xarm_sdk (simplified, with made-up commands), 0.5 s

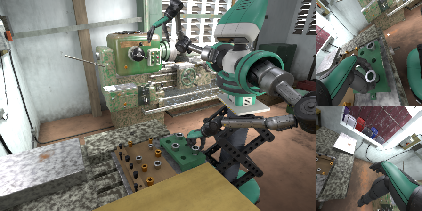R 456 -202 586, 0 0 -100, 100 0 0, 96, tips 15 -12 123, 21 106 124, 4 106 125, -13 107 122, -28 104 102. L 306 206 85, -1 -1 -100, -64 77 0, 34, tips 15 -22 124, 24 -70 125, 6 -71 125, -11 -43 56, -22 -41 51. Base. Camera 581 959 683, -9 -90 -42, -99 10 -1
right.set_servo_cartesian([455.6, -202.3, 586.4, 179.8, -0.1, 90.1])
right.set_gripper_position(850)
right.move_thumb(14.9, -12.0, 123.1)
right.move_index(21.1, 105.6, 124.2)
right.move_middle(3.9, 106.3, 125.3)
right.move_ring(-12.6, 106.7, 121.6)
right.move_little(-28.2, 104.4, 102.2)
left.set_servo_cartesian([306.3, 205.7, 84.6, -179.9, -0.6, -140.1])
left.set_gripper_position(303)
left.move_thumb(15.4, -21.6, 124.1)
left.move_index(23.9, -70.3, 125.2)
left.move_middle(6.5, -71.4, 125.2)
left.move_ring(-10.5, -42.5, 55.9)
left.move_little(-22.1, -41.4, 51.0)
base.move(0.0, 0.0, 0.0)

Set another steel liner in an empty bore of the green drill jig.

right.set_servo_cartesian([455.6, -202.4, 586.3, 179.8, -0.1, 90.1])
left.set_servo_cartesian([306.9, 207.2, 71.3, -180.0, -0.6, -140.1])
left.set_gripper_position(170)
left.move_thumb(16.3, -38.2, 120.6)
left.move_index(22.8, -61.8, 123.4)
left.move_middle(6.0, -62.8, 122.9)
left.move_ring(-10.7, -42.8, 55.6)
left.move_little(-21.4, -41.6, 51.6)
